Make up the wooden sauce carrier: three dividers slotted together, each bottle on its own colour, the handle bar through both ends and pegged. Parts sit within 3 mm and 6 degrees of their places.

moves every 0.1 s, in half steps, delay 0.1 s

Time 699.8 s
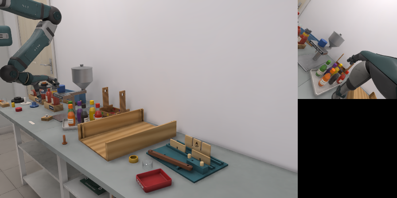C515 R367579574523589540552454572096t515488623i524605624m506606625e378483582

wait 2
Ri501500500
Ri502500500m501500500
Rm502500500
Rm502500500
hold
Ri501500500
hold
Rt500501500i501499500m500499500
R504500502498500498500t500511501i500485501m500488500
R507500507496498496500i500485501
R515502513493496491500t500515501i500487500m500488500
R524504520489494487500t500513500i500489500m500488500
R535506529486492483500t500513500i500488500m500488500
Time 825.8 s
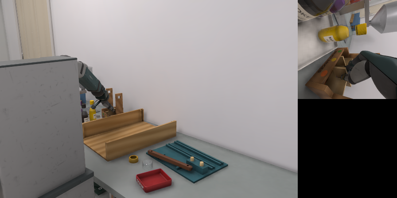C515 R442622630554579529457496590001t515536625i524551626m506553624e412537514

R500512500
R500512498
R500510500
R500510500
R498510500
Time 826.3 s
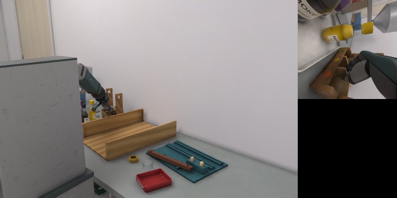C515 R442625630554579529457496590001t515536625i524551626m506553624e412539514

R498512500
R500512500
R500510498
R500508500
R500506500
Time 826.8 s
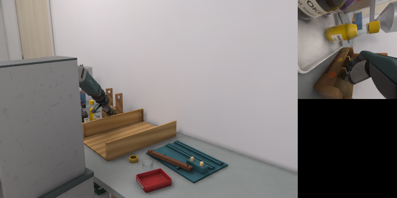C515 R442628630554579529457496590001t515536625i524551626m506553624e412541515

R500504500
hold
R500502500
hold
R500500500
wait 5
Rt504517494i500499500m499494497
Rt502507498m500497499
Rt500499500i500501500m500501500
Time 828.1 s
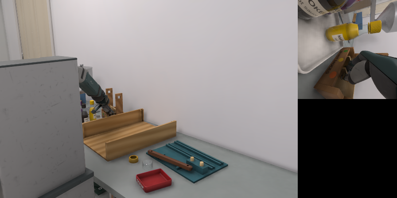C515 R442628630554579529457496590001t515537625i524552626m506553624e412542515

Rt500497500i499501500m500503500
Rt500495500i500507501m500505500
Rt500492499i501514500m500509500
Ri501515498m500507500
Rt500498500i499504498m500504501
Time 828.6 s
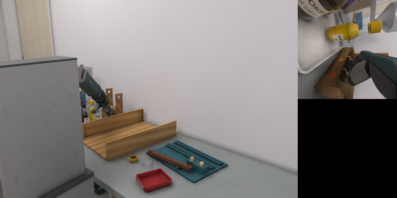C515 R442628630554579529457496590011t515531625i524556627m506558625e412542515

Rt500502500i500503499
Ri500499500m500501501
hold
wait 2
R500492500
R500480500
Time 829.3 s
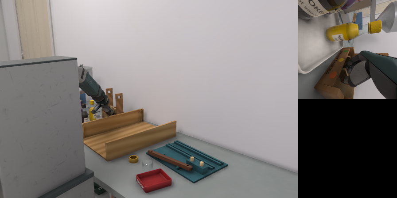C515 R442628630554579529457496590017t515530624i524562625m506563625e412542515

R500462500
R500446500
R500426498
R500412498
R500400500
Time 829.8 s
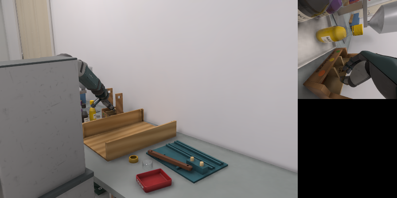C515 R442617630554579530457496590017t515530624i524562625m506563625e412533513

R500396500
R502394496500502502500
R505398486500504504500
R515416467499512512500
R525440448500520520500
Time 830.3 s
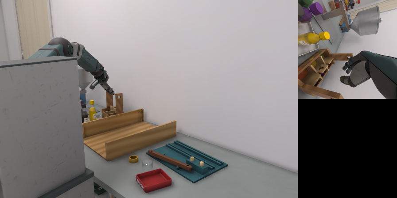C515 R443590629554579529458495591017t515530624i524563625m506563625e411517508

R530468437500526522500
R532488433502528524500
R532498433502528524500
R533500431500528524500
R533498431500528524500
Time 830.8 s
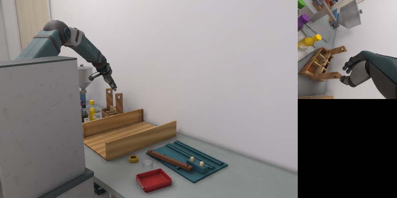C515 R449582613542589519481488597017t515530624i524563625m506563625e413502497

R532498433502528522500
R532498435502528522500
R534500435502530522500
R532500433502530522500
R532500433502530520500
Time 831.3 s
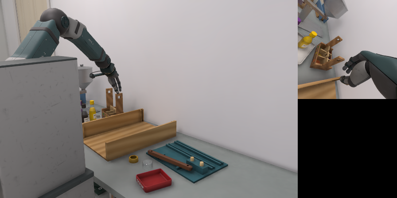C515 R457582595526596512510485598017t515530624i524563625m506563625e415492488

R532498435502530520500
R532500435504530520500
R532500435504530520500
R530500435504530518500
R530500435504530518500
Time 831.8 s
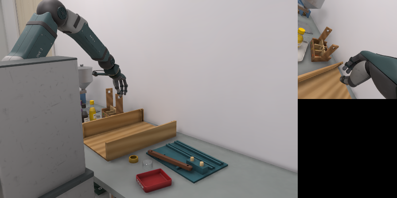C515 R464582577511599511539486591017t515530624i524563625m506563625e417486478

R530500437504530518500
R530500437504532518500
R530500437504532518500
R530500437504532518500
R530500437504530516500
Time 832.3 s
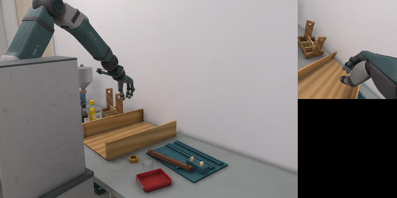C515 R471582561497599514566491575017t515530624i524563625m506563625e418481470

R528500440505528514500
R525500448505526513500
R520506458503522510500
R515510465503518508500
R510514479501512506500
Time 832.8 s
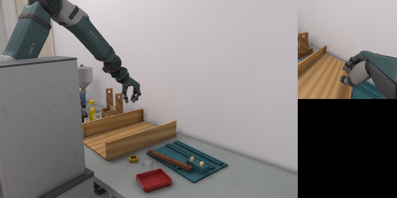C515 R477583547488597521583498556017t515530624i524563625m506563625e418478463

R507514489
R504510496
hold
hold
R500500500
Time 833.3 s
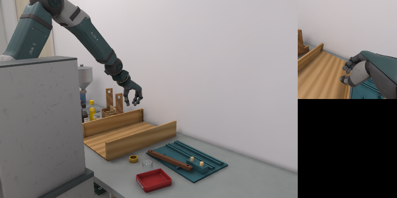C515 R478585544487597522586500552017t515530624i524563625m506563625e419478463

B504500500
B512500499
B522500499
B532500499
B541500499
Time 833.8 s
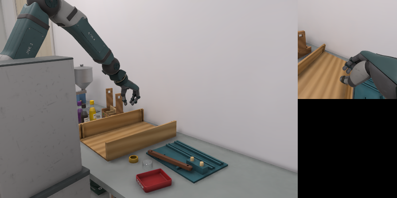C515 R474585548487597522586500551017t515530624i524563625m506563625e416478466

B549500498
B556500497
B562500497
B566500497
B569500496
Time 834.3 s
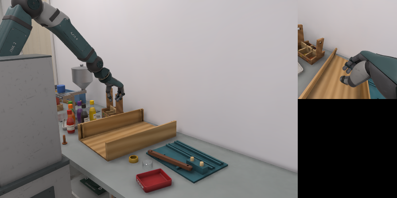C515 R452585565487597522586500551017t515530624i524563625m506563625e395478482

B570500496
B570500496
B568500497
B564500497
B559500497
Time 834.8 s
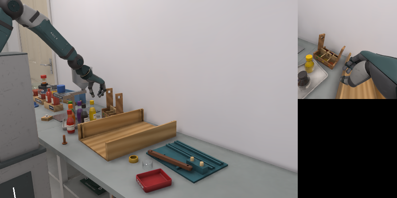C515 R425585587487597522587500550017t515530624i524563625m506563625e367478505

B553500497
B547500497
B538500498
B529500499
B519500499
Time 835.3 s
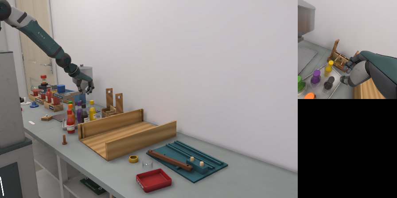C515 R407585603487597522587500549017t515530624i524563625m506563625e347478522

B509500500
hold
hold
hold
hold
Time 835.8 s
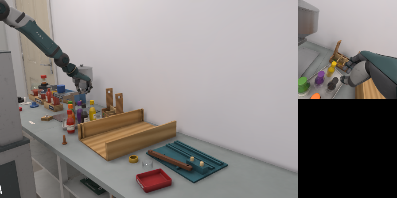C515 R405585604487597523587500549017t515530624i524563625m506563625e343478525

hold
hold
Rt500490500i500511500m500510500
R500502500t500488500i500512500m500512500
R500518500
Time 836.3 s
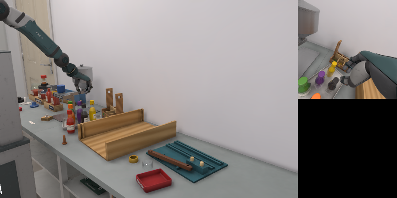C515 R404585605487597523587500549025t515527624i524567625m506567626e343478525

R500534500
R500534500
R500522500
R500510500
hold
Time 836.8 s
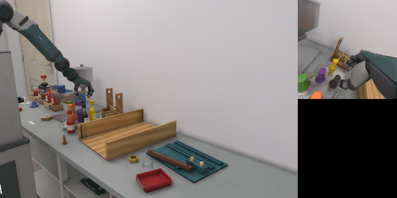C515 R404592605487597522587500549041t515519624i524574625m506575625e345480528

R500500500
hold
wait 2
R500508502t500501500m500499500
R498520502
R498536504
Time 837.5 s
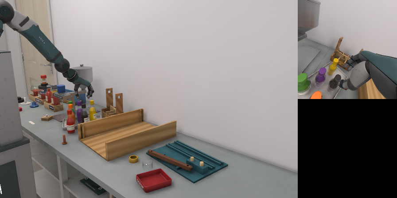C515 R404593605487597523587500549040t515519624i524574625m506575625e346481529

R495548506500498500500
R495550508
R495544508
R497530506
R498518504
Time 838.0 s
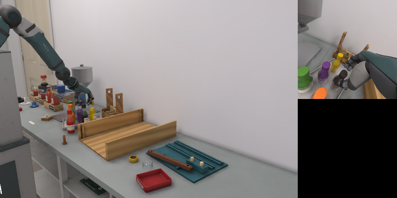C515 R403604607487597522587500550039t515519624i524574625m506574625e350486535

R500508502
hold
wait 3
Rt500505500i500496500m500495500
hold
Ri500496500m500495500
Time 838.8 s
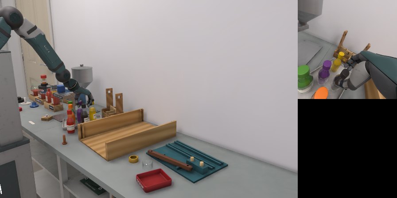C515 R403606607487597523587500550038t515520624i524574625m506573625e351487536

Rt500504500i500496500m500495500
Rt500503500i500496500m500495500
Rt500503500i500496500m500495500
Rt500504500i500496500m500495500
Rt500504500i500496500m500494500
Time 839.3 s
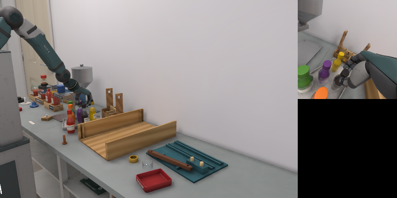C515 R403606607487597523587500550025t515526624i524567625m506565626e351487536

Rt500504500i500496500m500494499
Rt500499500i500496500m500500499
Ri500496500
Ri500496500
Rt500506499i499500500m500497499
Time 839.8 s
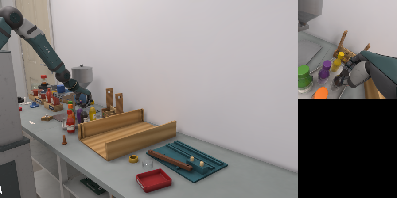C515 R403606607487597523587500550020t515527625i524562625m506563625e351487536

Rt501511498i499499499m500495499
Rt501509498
Ri500497499
Rt500508498i499496499m500495498
Rt500509498
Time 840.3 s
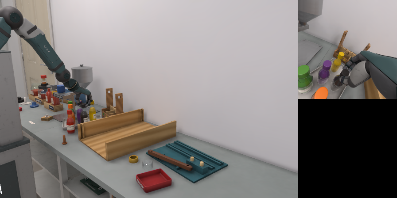C515 R403606607487597523587500550018t516529624i524563625m506562625e351487536

Ri499496499
hold
hold
R500490500
R500476500
R500452500
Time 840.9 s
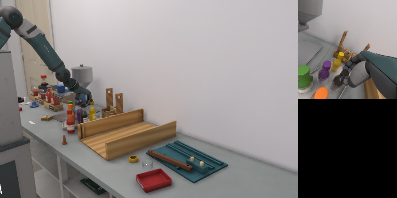C515 R403605607487597522587500550018t515529624i524562625m506562625e351487536

R498428500t500511497i500495499m500494498
R500408500t500513497m499493498
R502396500i499495498m499493497
R508390503t501513497
R515390507
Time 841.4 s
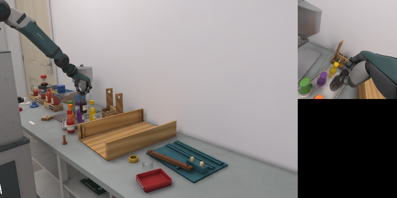C515 R404583607487597523587500550017t515529624i524562625m506561625e343479527

R531398515500502500500
R548408523500504500500
R569426533500506500500
R583444538500506500500
R593466541500508500500
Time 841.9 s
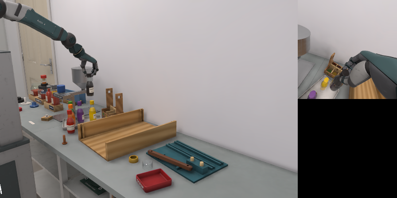C515 R416560613488597523588500547017t515529624i523562625m506561625e341477523

R598480543500508500500
R600492543502506498500
R600500543502506498500
R597516541502506498500
R591534539502506498500
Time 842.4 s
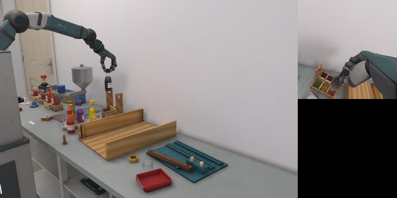C515 R441557625488597523591501542017t515529624i523562625m506561625e358490535

R573554531
R550566523502502498500
R527564513502502498500
R514552505
R506536501
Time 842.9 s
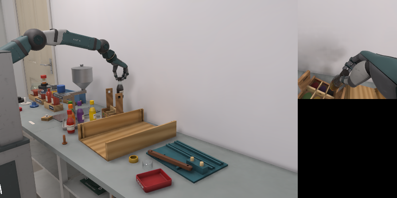C515 R456572631490597524592500539017t515529624i523562625m506561625e370510545

R502522498500500500500
R500510498
hold
hold
hold
